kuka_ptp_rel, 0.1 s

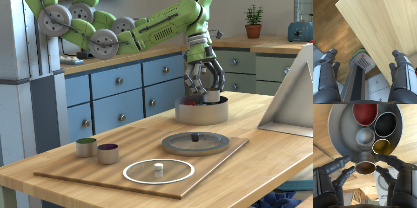R joints -33 28 20 64 119 130 100, 583 55 108, 24 -13 -96, 47 88 0, 60, tips 18 -38 139, 18 38 139, -18 34 148, -18 -32 148. L joints 25 -24 81 57 118 151 -134, 432 361 127, -1 0 -100, 69 -73 0, 126, tips 18 74 147, 18 -74 147, -18 -74 147, -18 74 147. Torso joints 779. Base. Camera 1224 -1503 446, -46 86 -22, 89 46 -5

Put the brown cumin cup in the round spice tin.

R: PTP_REL {A1 0.11, A2 0.04, A3 -1.10, A4 0.02, A5 1.31, A6 -1.90, A7 1.41}
R: GRIP(60.3)
